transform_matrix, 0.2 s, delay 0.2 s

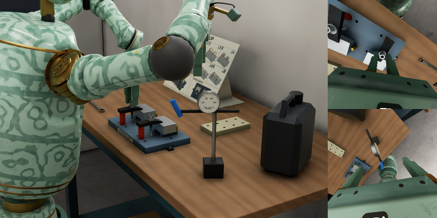R 397 -334 333, -1 0 -100, -61 -79 0, 110. L 410 97 99, 0 0 -100, -28 96 0, 23. Base. Camera -329 -1454 716, 45 82 -35, 87 -49 -1
right matrix: 0.795 -0.607 -0.007 0.397 -0.607 -0.795 0.005 -0.334 -0.008 0.001 -1.000 0.333; gripper: 0.110
left matrix: -0.959 -0.283 -0.003 0.410 -0.283 0.959 -0.002 0.097 0.004 -0.001 -1.000 0.099; gripper: 0.023
base: 0.000 0.000 0.000

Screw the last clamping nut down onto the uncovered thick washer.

right matrix: 0.795 -0.607 -0.007 0.397 -0.607 -0.795 0.005 -0.334 -0.008 0.000 -1.000 0.333
left matrix: -0.923 -0.385 -0.003 0.409 -0.385 0.923 -0.001 0.097 0.003 0.000 -1.000 0.099; gripper: 0.000
